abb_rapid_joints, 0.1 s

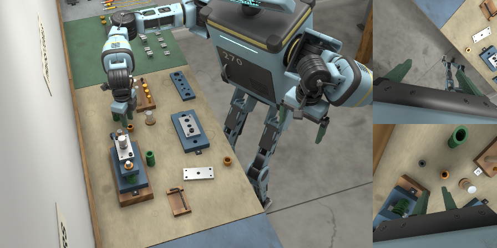R joints 112 35 -94 86 -88 87 -62, 553 -203 981, 0 0 -100, -93 -38 0, 34. L joints 146 72 -92 109 112 -115 42, 376 398 1205, 0 0 -100, 0 -100 0, 110. Torso joints 457. Base. Camera 1163 718 2060, -49 -49 -72, -68 74 -4
T_ROB_R: MoveAbsJ [112.3,35.3,-94.2,85.8,-88.2,87.4,-61.9], vmax, fine, tool0;
T_ROB_R: g_MoveTo 34.0;
T_ROB_L: MoveAbsJ [145.7,71.9,-92.4,108.8,112.1,-115.4,41.8], vmax, fine, tool0;
T_ROB_L: g_MoveTo 110.0;
Set_torso [457.2];
Set_base [0.0,0.0,0.0];

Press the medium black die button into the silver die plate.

T_ROB_R: MoveAbsJ [110.2,35.1,-94.4,76.0,-89.0,85.8,-65.5], vmax, fine, tool0;
T_ROB_L: MoveAbsJ [145.6,71.9,-92.5,108.8,112.1,-115.4,41.8], vmax, fine, tool0;
Set_base [-0.1,-0.1,0.0];
